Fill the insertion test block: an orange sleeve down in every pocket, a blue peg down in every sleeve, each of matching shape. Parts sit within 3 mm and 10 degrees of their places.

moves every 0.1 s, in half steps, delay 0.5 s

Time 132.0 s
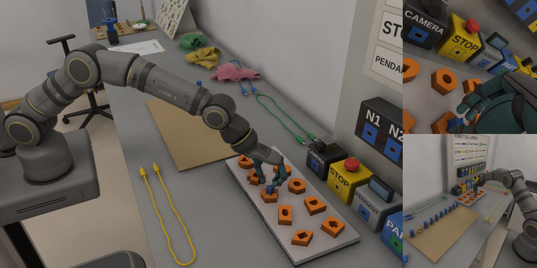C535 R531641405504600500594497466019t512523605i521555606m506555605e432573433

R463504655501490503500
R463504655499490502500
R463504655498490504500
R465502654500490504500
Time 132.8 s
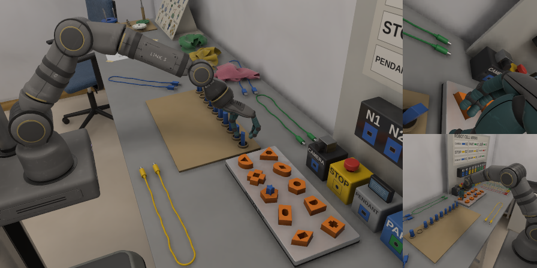C535 R520640455501600500597499477026t513520605i520559606m506559605e420564455

R493500528500498500500
hold
hold
hold
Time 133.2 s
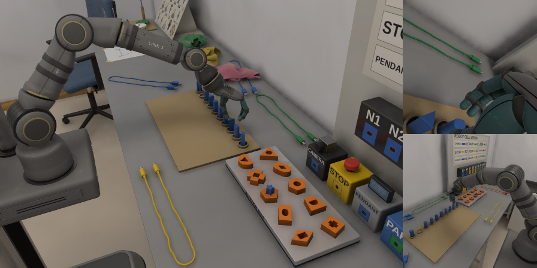C535 R515640477500600500598500482026t513520605i520559606m506559605e417565464

hold
hold
R501500498
hold
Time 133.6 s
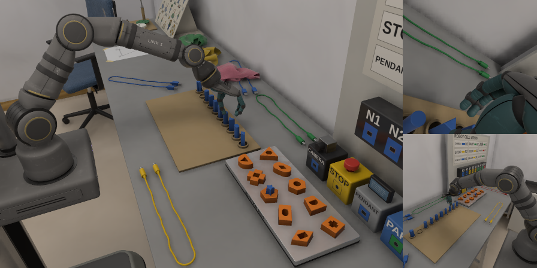C535 R514640480500600500598500483026t513520605i520559606m506559605e416565465

hold
R501516498
R501532498
R501542498
R501540498500498500500
R499528497
hold
R501506498
R501502498
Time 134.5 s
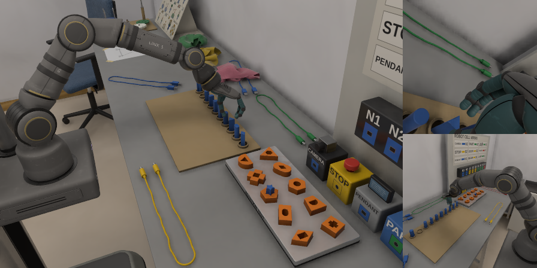C535 R514644480500600500598500483026t513520605i520559606m506559605e417567466

hold
hold
Rt500506500i500493500m500495501
Rm500495501
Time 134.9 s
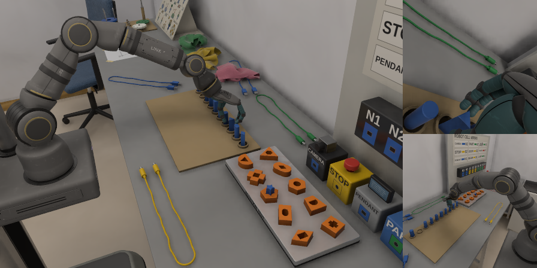C535 R514648480500600500599500483026t513520605i520559606m506559605e418568466

Rt500506500i500493500m500495500
Rt500505499i500493499m500493499
Rt500505500i500493500m500494500
Rt500504500i500494500m500494500
Rt500499500i500499500m500494500
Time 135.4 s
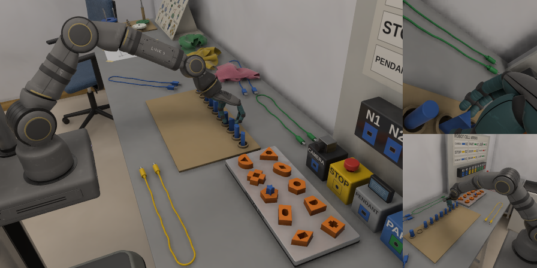C535 R514648480500600500599500483019t513524605i520554606m506556606e418568466

Rm500494499
Rm500493499
Rt500508498i500495499m499499499
Rt501513497i499493498m499499498
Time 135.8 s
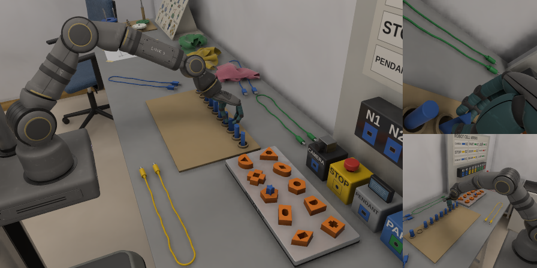C535 R514648480500600500599500483008t513528605i520548606m506550606e418568466

hold
Rt501509497m500497498
Rt501508498
Rt501507498
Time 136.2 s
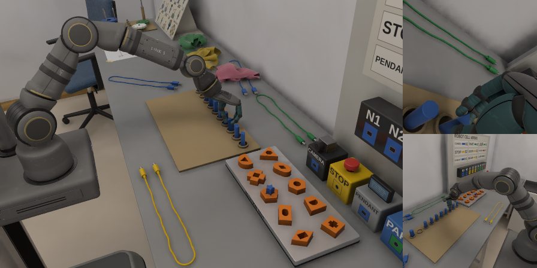C535 R514648480500600500599500483008t513526605i520547606m506545606e418568466

hold
hold
R500474500
R502444496
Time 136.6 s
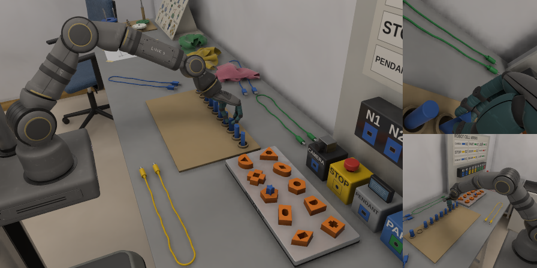C535 R514648480500600500599500483005t513529604i521546606m505547605e418568466

R502412483500506500500t501509497
R506398461502512501500i498494498
R512420421502526501500m500496498
R516458384502536501500
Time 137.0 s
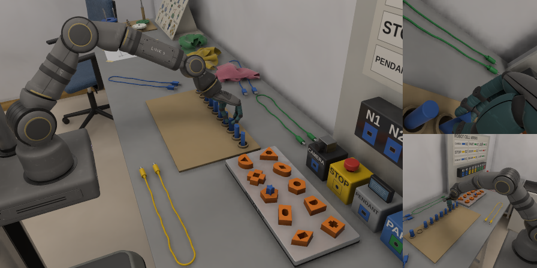C535 R514647480500600500599500483005t513529604i520546606m506547605e418568466

R521490357500546500500
R521504346500548500500t501509497m499495498
R520508343500550500500t501510497i498493497
R519510351500546500500
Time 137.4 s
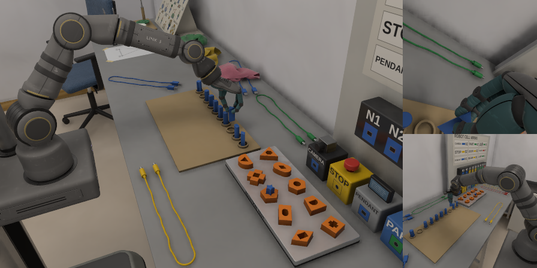C535 R515633475500600501597500477005t513529604i520546606m506547605e415563462

R516520381500538500500
R512528417500526500500
R507524453t502511497
R502516477500506500500
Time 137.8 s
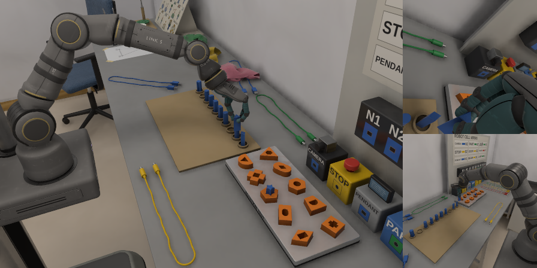C535 R518632451500600501588501453004t512529604i520546606m505547605e418564459

hold
hold
R500500500
hold
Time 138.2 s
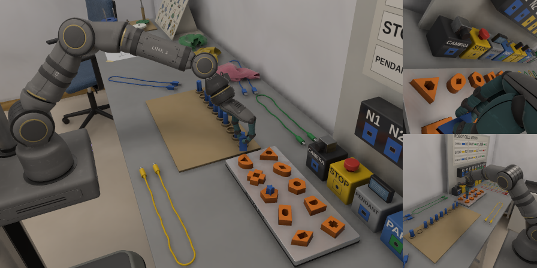C535 R520636434500600501578501438004t512529604i520546605m505547605e423567456

hold
hold
R499498502
hold
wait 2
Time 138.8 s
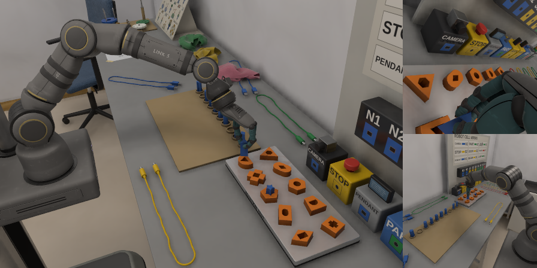C535 R520637433500600501578501437004t512530604i520546606m505547605e423567456

R502510501497500501500
R502520501495500502500
hold
R503512499
R501504498498500499500
hold
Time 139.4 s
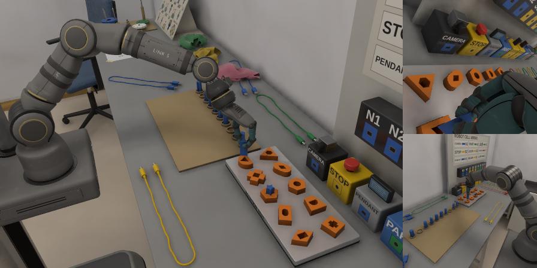C535 R520636434500600501578501437004t512530604i520546606m505547605e423567456

R500500500
hold
R500500500
R500506500503498499500
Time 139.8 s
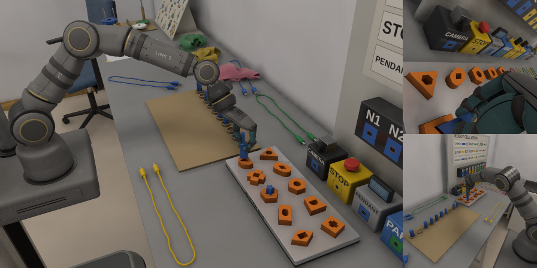C535 R520639434499600499578500437004t512530604i520546606m505547605e424569457

R500510500
R500512500
R500512500
R500512500
R500514500
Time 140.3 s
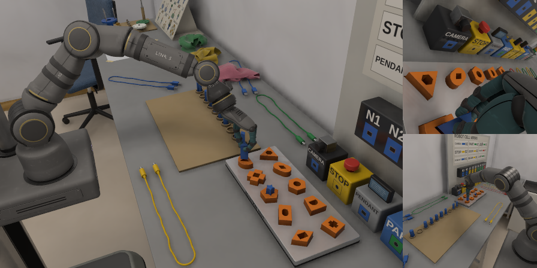C535 R520639434499600499578500437004t512530604i520546606m505547605e424569458

R500500500
hold
hold
hold
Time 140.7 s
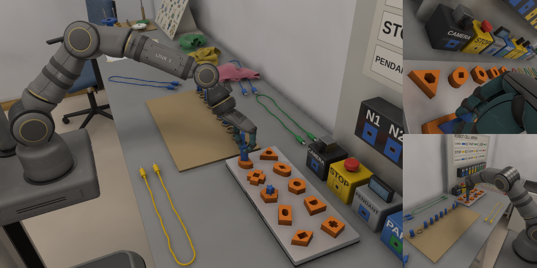C535 R520641434500600500578500438004t512530604i520546606m505547605e424569458

hold
hold
hold
R501502498499498502500
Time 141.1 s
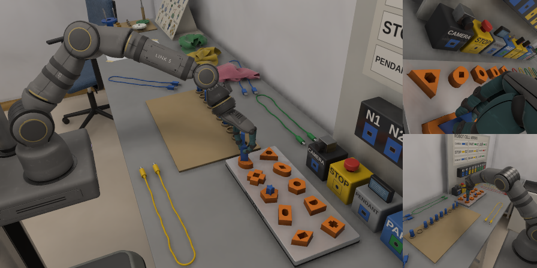C535 R520641434500600500578500438004t512530604i520546605m505547605e424569457

R501508498501496503500
R501512498500496504500
R500516500
R502518501
R500514500t500511496i499492497
R500512500
R500512500
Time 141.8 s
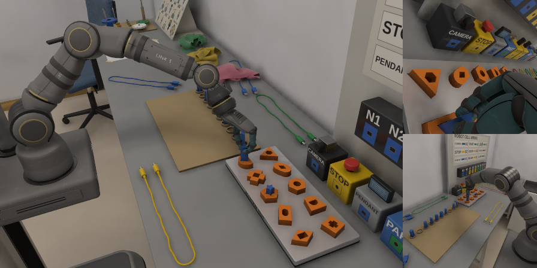C535 R520641434499600500579501439004t513530604i520546605m505546605e425569457

R500512500
R500514500
R500514500
R500514500
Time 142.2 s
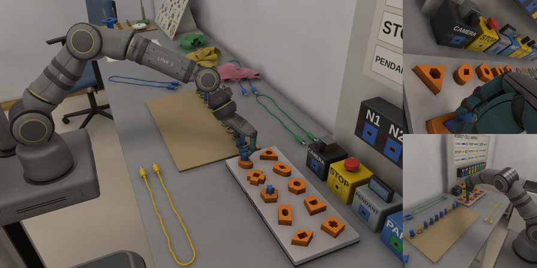C535 R520644434498600499580501439003t512530604i521545605m505547605e426570457

R500512500
hold
hold
hold
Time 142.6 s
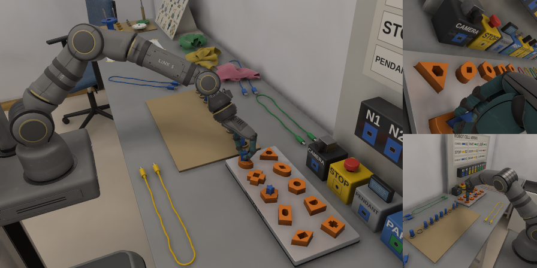C535 R520647434498600499580501439003t512530604i521545605m505547605e426571458

Rt501510497
Rt500505499i499497499m500498499
R500498500t500499500i500501500m500501500
R500496500
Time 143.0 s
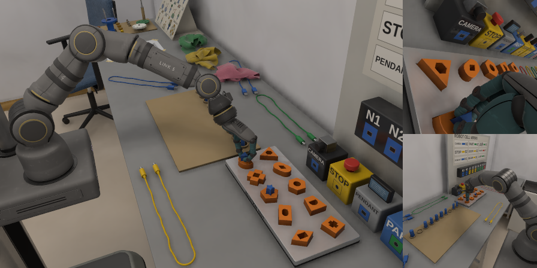C535 R520648434498600499580501439003t512530604i521545605m505547605e427571458

R500492500t500498500i500502500m500502500
R501474498t500498500i500502500m500502500
R499456506500498500500t500497500i500503500m500504500
R490448539501488498500t500492500i500511500m500511500
R479452581501476498500i499510500m500509500
R468468620501464498500t500495500
R462484644500458500500
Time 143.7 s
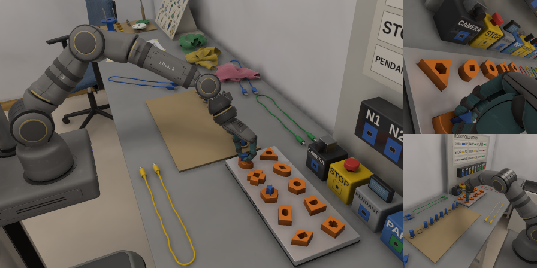C535 R520647434498600500580501439007t512528604i521547606m505549605e426571458

R458498655500454500500m501500500
R457502662502452501500
R456504663502452501500
R456502663502450501500
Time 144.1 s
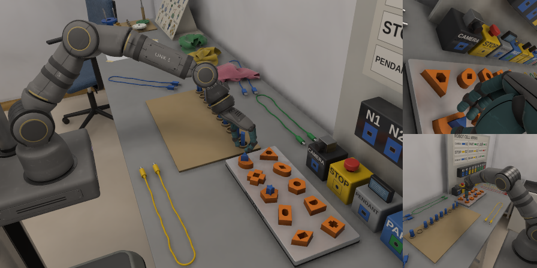C535 R518640442499600500584501446024t512521604i521557606m505558606e420566459

R456502663500452500500
R457502662502452501500
R456504663503452499500
R457504662503452499500
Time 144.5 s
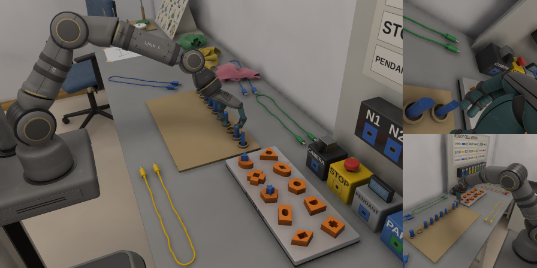C535 R512639467499600499595501470026t512520604i520558606m506559606e413562463

R457502662503452499500
R459502653502454501500
R465502632502460501500
R473502602502468501500
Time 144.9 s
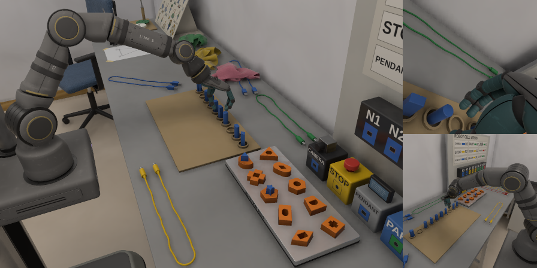C535 R505639495499600499600501497026t512520604i520558606m506559605e411563467

R483500563503480499500
hold
hold
hold
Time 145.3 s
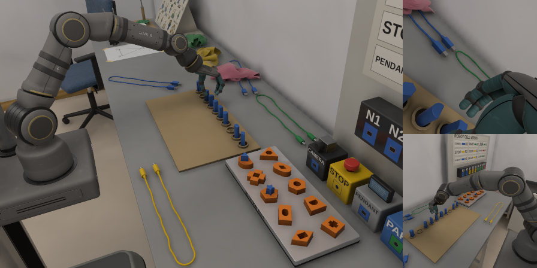C535 R498640521500600500597500524026t512520604i520558606m506559605e412567472

R501500498500500500500
hold
R501508498
R500522496
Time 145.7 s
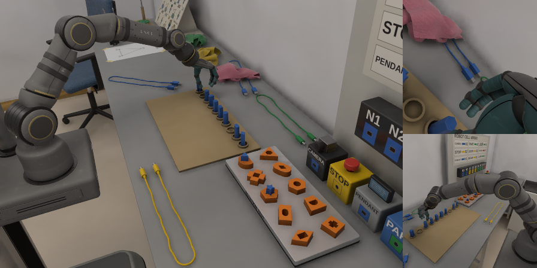C535 R495640532500600500594500535026t512520604i520558606m506559605e412568474

R500536496
R500542496
R501534498
R501520498
R501508498
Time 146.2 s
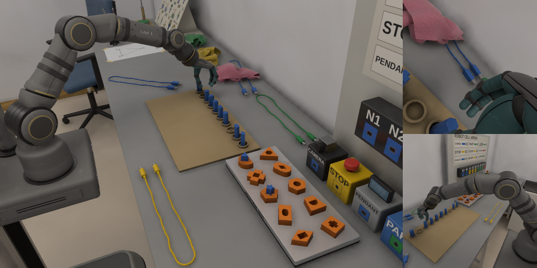C535 R495641532500600500594500535026t512520604i520558606m506559605e413569474

hold
hold
hold
hold
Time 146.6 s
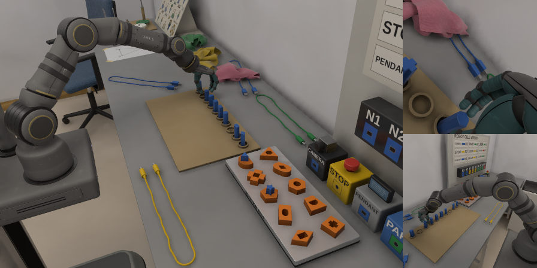C535 R495647532500600500594500535026t512520604i520558606m506559605e413571476

hold
hold
R501498498
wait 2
Rt501505500i500494500m500494500
hold
Rt500505500i500494500m500494500
Rt500504500i500494500m500494500
Rt500504500i500494500m500494500
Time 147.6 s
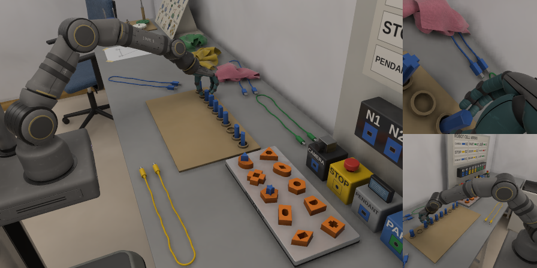C535 R495648532500600500594500535026t512520604i520558606m506559605e413571476

Rt500499500i499493500m500496500
Rt500504499i499498499m499498499
Rt501509497i499497498m499497498
Rt502514496i499497498m499496497
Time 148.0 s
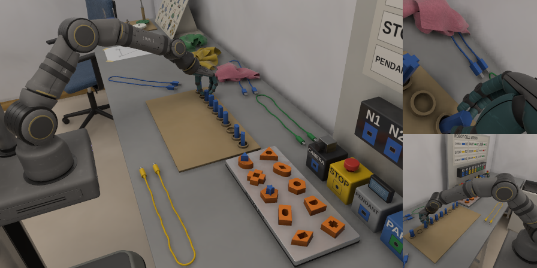C535 R495648532500600500594500535014t513525605i521552606m506552606e413571476

Ri499496498
Rt501512497i499494498m500495498
hold
hold
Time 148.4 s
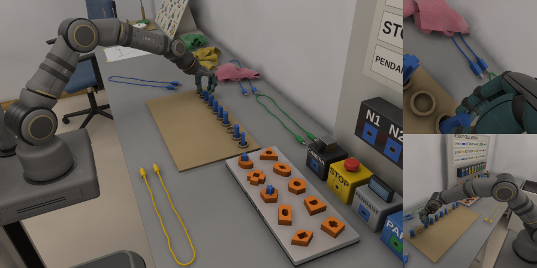C535 R495648532500600500594500535012t512525605i520549606m505549606e413571476

R501472498
R503444495
R509410482500504500500
R517398461500506500500
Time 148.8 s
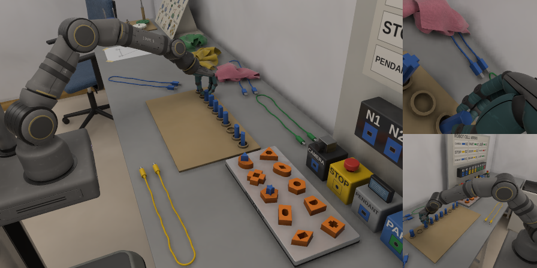C535 R495648532500600500594500535011t513527604i521550606m505550605e413571476

R535420424499512502500
R551456389499516502500
R564486364499520502500
R568498355500522500500
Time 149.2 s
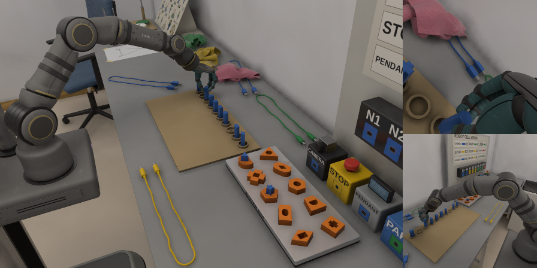C535 R495640531500600500594500535011t513527604i521550606m505550606e412568474

R569502353500522500500
R569504353500524500500
R569504353500524500500
R569504353500522500500
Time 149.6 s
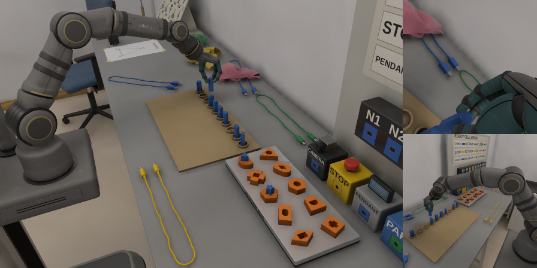C535 R502631516499600500596500527011t513527604i521550606m505550606e413564466

R569504353501522498500
R569504353501522498500
R569504353500522500500
R569504353500522500500
